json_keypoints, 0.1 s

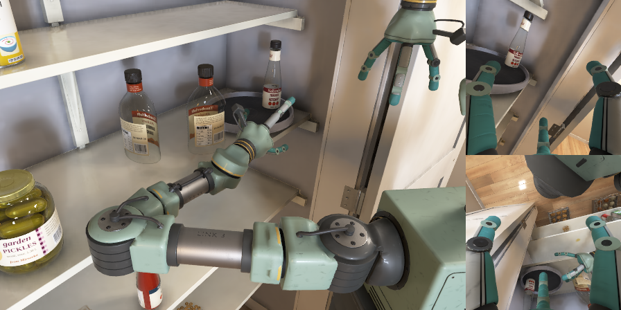R 312 32 262, 0 0 -100, 0 100 0, 142, tips 0 -82 147, 71 41 147, -71 41 147. L 487 243 103, 80 -60 8, -38 -39 84, 142, tips 0 82 146, 71 -41 146, -71 -41 146. Camera -354 451 509, 85 -10 -51, -11 -99 2
{"right": {"points": [312.7, 32.6, 381.6, 312.3, -48.7, 261.8, 312.3, 113.4, 261.5], "thumb": [0.0, -81.8, 146.7], "index": [70.7, 40.8, 146.7], "middle": [-70.7, 40.8, 146.7]}, "left": {"points": [390.8, 314.9, 92.6, 455.6, 211.4, 170.4, 517.5, 275.2, 34.9], "thumb": [0.0, 82.1, 146.2], "index": [71.1, -41.0, 146.4], "middle": [-71.2, -40.8, 146.5]}}

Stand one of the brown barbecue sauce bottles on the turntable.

{"right": {"points": [312.2, 32.2, 381.7, 312.0, -48.9, 261.8, 312.1, 113.2, 261.7]}, "left": {"points": [346.2, 348.7, 88.9, 403.7, 240.9, 166.6, 470.8, 301.6, 32.1], "thumb": [0.0, 82.2, 146.2], "index": [71.4, -41.0, 146.2], "middle": [-71.1, -40.9, 146.5]}}
